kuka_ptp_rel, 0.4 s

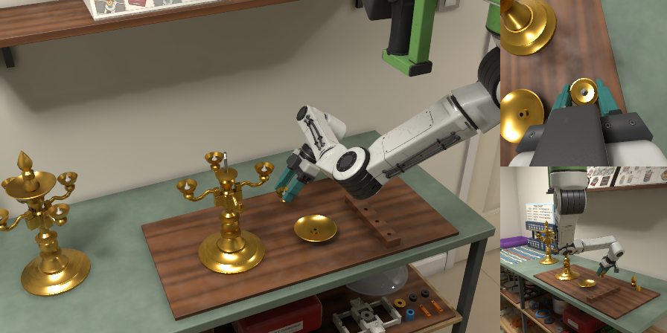R joints -69 49 85 82 -11 -96 -100, 787 294 62, 1 62 -79, 100 -2 0, 48. Torso joints 598. Base. Camera -475 847 1035, 79 -28 -54, -36 -93 -4

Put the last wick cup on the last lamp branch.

PTP_REL {A1 -18.49, A2 3.96, A3 9.06, A4 19.64, A5 -3.64, A6 -1.83, A7 6.16}
GRIP(37.8)
